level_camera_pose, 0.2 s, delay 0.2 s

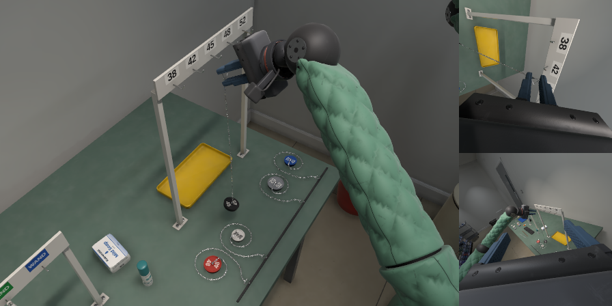R 467 250 898, -90 19 -39, -36 15 92, 110. L -10 460 637, -67 56 48, -43 -82 37, 16. Camera 1755, -1 73 68, 100 1 0
R617563475410519461464515592110 L498615409433556548457418537016

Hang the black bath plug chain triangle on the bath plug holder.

R617563474410518461464515592110 L500611417433556548442419513013
